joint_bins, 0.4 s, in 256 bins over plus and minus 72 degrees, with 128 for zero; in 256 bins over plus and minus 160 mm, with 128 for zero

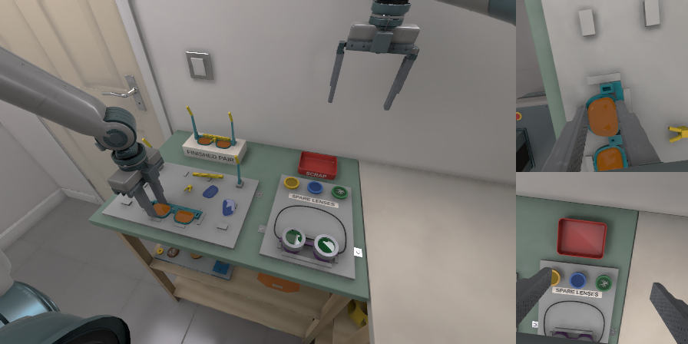R joints 114 10 -101 57 -67 97 -134, 722 -66 267, 0 0 -100, 0 -100 0, 128. L joints -30 131 -1 132 97 -41 141, 410 416 21, 0 0 -100, 100 3 0, 36. Torso joints 662. Base. Camera 134 26 520, 69 21 -69, 30 -96 0

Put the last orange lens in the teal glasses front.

128 128 128 128 128 128 128 255 128 128 128 128 128 128 128 102 128 128 128 128
